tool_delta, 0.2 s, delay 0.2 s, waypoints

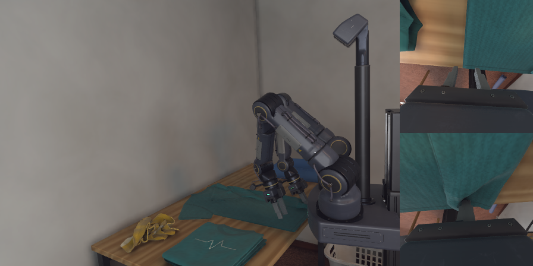R 487 622 1486, 38 88 -28, 60 -1 80, 0. L 312 573 1285, 28 94 -20, 59 0 81, 40. Base. Camera 1404, -1 15 99, 100 8 0

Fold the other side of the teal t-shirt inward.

R488467506500497500500 L500500500 B500500500
